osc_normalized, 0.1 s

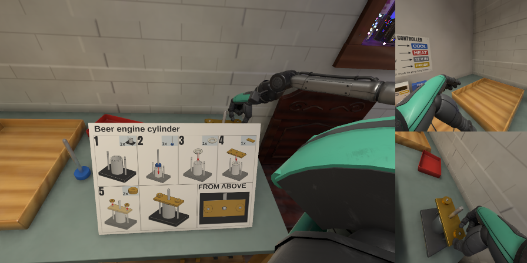R 405 -544 142, -1 0 -100, 100 0 -1, 15, tips 16 26 124, 15 68 125, 6 44 75, -10 41 66, -21 40 60. L 485 249 204, 61 -41 -67, -78 -48 -41, 96, tips 15 12 123, 21 -106 124, 4 -106 125, -13 -107 122, -28 -104 102. Base. Head -41 37. Camera 107 -57 555, 54 -53 -66, -65 -75 6

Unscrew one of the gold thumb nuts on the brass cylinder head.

[0.000, 0.000, 0.000, 0.000, 0.000, 0.000, 1.00, -0.010, 0.012, -0.001, 0.003, -0.010, 0.000, 0.000, 0.000, 0.000, 0.000, 0.000, 0.000, 0.000, 0.000, 0.000, 0.000, 0.000, 0.000, 0.000, 0.000, 0.000, -1.00, 0.000, 0.000, 0.000, 0.000, 0.000, 0.000, 0.000, 0.000, 0.000, 0.000, 0.000, 0.000, 0.000, 0.000, 0.000, 0.000, 0.000, 0.000, 0.000, 0.000]
